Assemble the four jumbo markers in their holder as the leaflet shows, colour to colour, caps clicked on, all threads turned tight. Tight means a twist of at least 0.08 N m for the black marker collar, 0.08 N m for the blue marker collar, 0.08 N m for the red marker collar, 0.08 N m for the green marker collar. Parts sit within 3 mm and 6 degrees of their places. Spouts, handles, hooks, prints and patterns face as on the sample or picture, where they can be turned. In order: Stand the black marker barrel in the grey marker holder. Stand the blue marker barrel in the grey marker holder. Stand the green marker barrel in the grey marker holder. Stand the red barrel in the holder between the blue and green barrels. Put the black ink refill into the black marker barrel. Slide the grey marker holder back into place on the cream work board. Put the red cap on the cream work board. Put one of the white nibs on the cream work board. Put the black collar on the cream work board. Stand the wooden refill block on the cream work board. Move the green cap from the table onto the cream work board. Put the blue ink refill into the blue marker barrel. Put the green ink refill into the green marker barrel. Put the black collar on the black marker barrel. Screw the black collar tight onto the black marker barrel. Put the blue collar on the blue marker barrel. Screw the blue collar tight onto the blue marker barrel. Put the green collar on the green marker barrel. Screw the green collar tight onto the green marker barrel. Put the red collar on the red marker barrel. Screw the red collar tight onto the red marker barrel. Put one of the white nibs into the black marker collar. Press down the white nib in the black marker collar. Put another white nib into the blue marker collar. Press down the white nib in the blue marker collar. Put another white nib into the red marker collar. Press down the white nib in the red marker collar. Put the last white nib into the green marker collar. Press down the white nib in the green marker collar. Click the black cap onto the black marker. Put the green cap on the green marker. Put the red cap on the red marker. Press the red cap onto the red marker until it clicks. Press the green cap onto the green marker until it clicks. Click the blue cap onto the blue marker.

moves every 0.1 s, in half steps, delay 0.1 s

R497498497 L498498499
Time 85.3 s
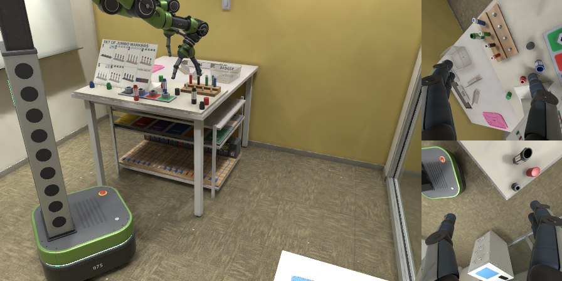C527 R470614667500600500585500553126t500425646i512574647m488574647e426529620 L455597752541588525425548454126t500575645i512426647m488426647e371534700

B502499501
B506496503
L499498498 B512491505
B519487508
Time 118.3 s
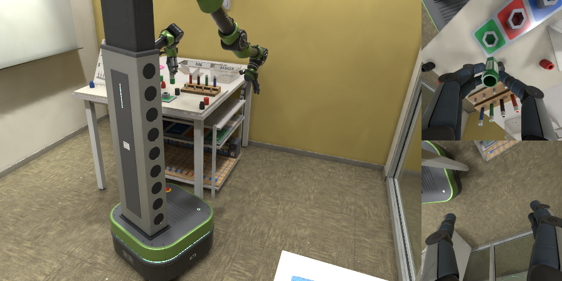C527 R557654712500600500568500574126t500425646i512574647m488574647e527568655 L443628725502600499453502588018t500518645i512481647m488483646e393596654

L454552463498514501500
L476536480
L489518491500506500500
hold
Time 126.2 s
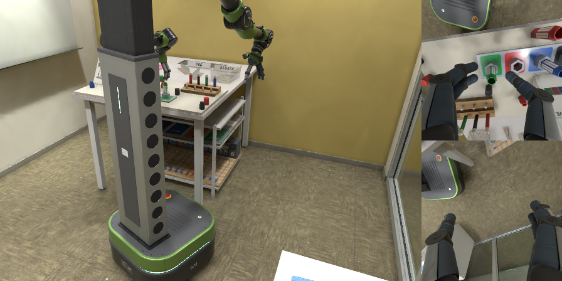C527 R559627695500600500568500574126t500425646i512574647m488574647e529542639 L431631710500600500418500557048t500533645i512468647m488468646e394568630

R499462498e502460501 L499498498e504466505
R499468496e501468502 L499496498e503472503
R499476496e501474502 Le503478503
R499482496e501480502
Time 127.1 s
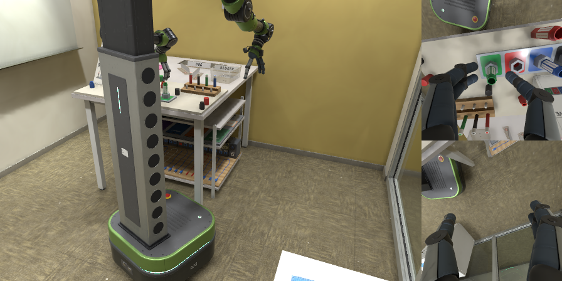C527 R559619695500600500568500574126t500425646i512574647m488574647e529533639 L431631710500600500418500557048t500533645i512468647m488468646e395560631

L492498508503466497500
L485498514505444495500
L478500518507426494500
L471500524508412492500
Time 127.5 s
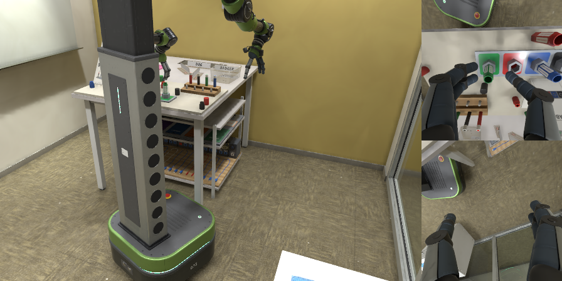C527 R559619695500600500568500574126t500425646i512574647m488574647e529533639 L430630711501600501410500544048t500533645i512468647m488468646e397560632

L465500530510406491500
L461500533511402489500
L458502536513402486500
L456502537515402486500
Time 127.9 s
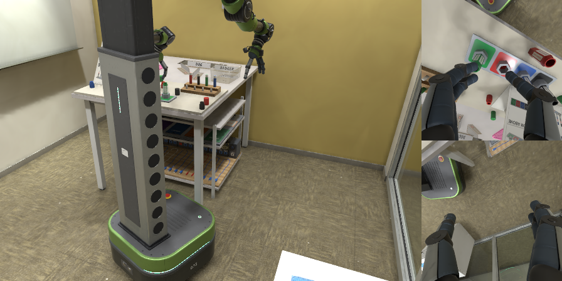C527 R559619695500600500568500574126t500425646i512574647m488574647e529533639 L425631716505600508400505494048t500533645i512468647m488468646e403562635

L454502537515402486500
L452504536514402484500
L449504535514402484500
L448504529514402484500
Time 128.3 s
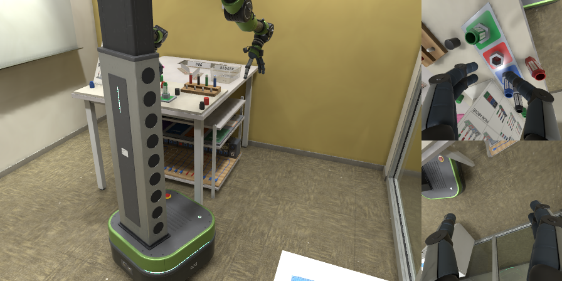C527 R559619695500600500568500574126t500425646i512574647m488574647e529533639 L418632723506598519420516443048t500533645i512468647m488468646e408563639

L449502524512402484500
L448502516510402483500
L449502512508402483500
L450502506505400482500
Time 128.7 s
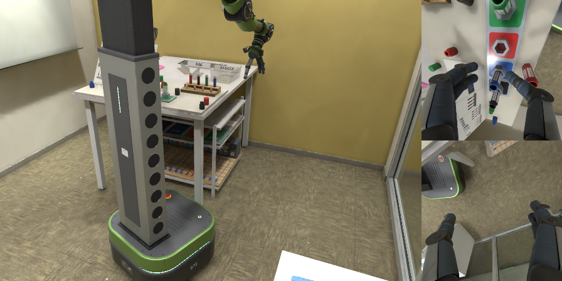C527 R559619695500600500568500574126t500425646i512574647m488574647e529533639 L409632728502596529464527411048t500533645i512468647m488468646e412563642

L451502501503400482500
L453502494501400481500
L457502487499402482500
L461502480497402480500
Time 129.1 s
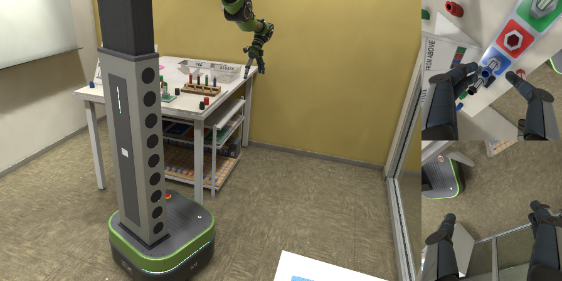C527 R559619695500600500568500574126t500425646i512574647m488574647e529533639 L401633729495595530521530407048t500533645i512468647m488468646e414564644

L465502472492402479500
L470504467490402480500
L473504464488402480500
L479506460488402480500
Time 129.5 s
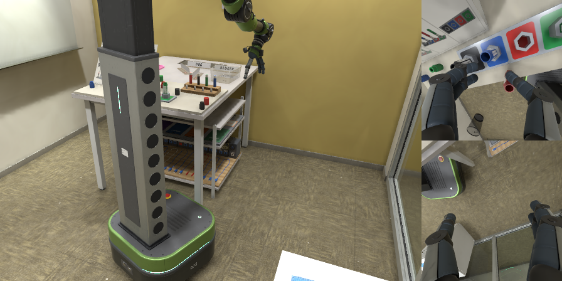C527 R559619695500600500568500574126t500425646i512574647m488574647e529533639 L395634725491597522570522432048t500533645i512468647m488468646e416564644

L483508459488404480500
L491514459488406480500
L499516459487414483500
L511514458485440483500
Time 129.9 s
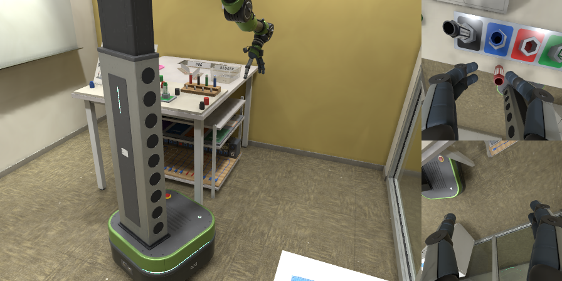C527 R559619695500600500568500574126t500425646i512574647m488574647e529533639 L392635719493599511597509479048t500533645i512468647m488468646e419563642

L516508458484470486500
L514504469
hold
L504500491498500499500
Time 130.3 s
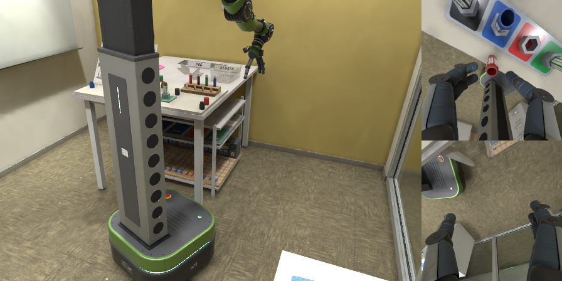C527 R559619695500600500568500574126t500425646i512574647m488574647e529533639 L394637713499600501600501504048t500533645i512468647m488468646e421563640

hold
hold
hold
L499516498t500495500i500506499m500505500
L500534500
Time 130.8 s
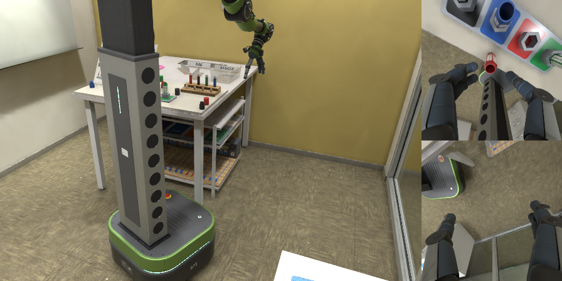C527 R559619695500600500568500574126t500425646i512574647m488574647e529533639 L395637712500600500600500504048t500533645i512468647m488468646e421563639

L500548500
L498550501t500495500i500505500m500504500
L499542498t500495500i500504500m500504500
L499530498t500495500i500504500m500504500
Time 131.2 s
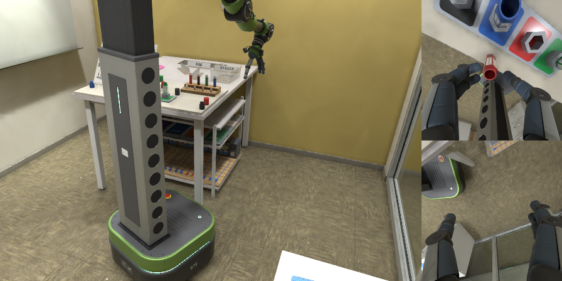C527 R559619695500600500568500574126t500425646i512574647m488574647e529533639 L395644712500600500600500504038t500528645i512474646m488473646e420563641

L499516498t500495500i500504500m500504500
Lt500495500i500504500m500504500
Lt500495500i500504500m500504500
Lt500495500i500504500m500504500
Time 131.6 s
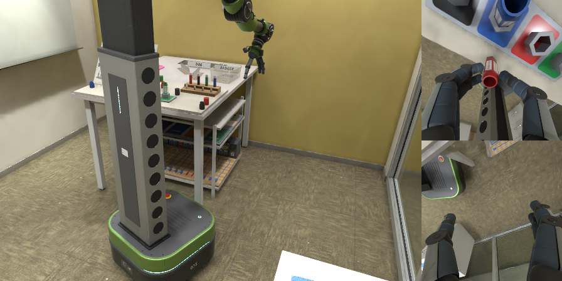C527 R559619695500600500568500574126t500425646i512574647m488574647e529533639 L394648712500600500600500504027t500522645i512478646m488478646e420563642

Lt500495500i500504500m500504500
Lt500501500i500499500m500504500
Lt500498499i500501500m500501500
Lt500494498i500504499m500503499
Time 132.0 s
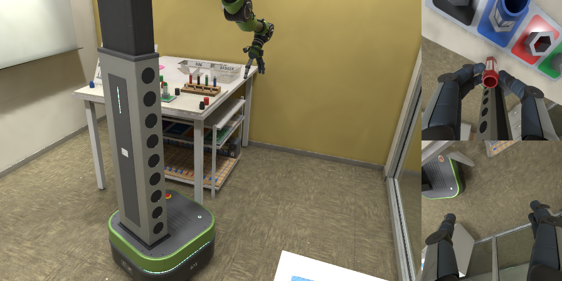C527 R559619695500600500568500574126t500425646i512574647m488574647e529533639 L394648712500600500600500504022t500520646i512480647m488481647e420563642

Lt500489496i500507498m500505498
L499498498t500492497i500506498m500505498
L499486498
L502470499i500507498m500506498
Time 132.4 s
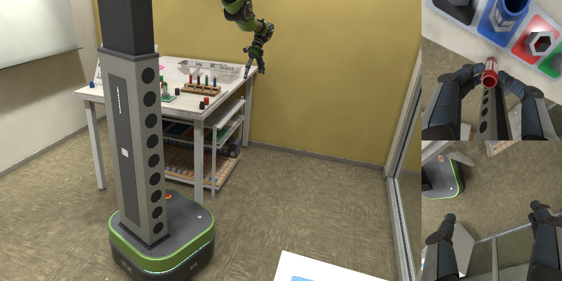C527 R559619695500600500568500574126t500425646i512574647m488574647e529533639 L394648712500600500600500504020t500517645i512480647m488481646e420563642

L517450510500504500500t500493498
L535438522501508502500
L561436539501514502500
L580444551501516502500i500508498
